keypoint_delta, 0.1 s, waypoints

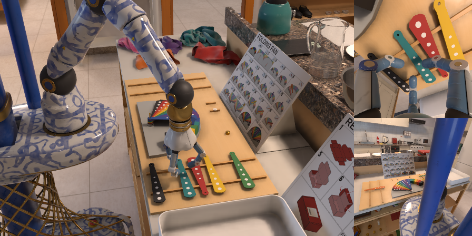R -1 727 901, 0 100 1, 62 1 -79, 40, tips 0 -28 132, 25 14 132, -24 14 132. Base. Camera 1573, -1 52 85, 100 2 0

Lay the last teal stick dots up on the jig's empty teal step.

R500501501498501502504500495i501501500m500500500 B500500500
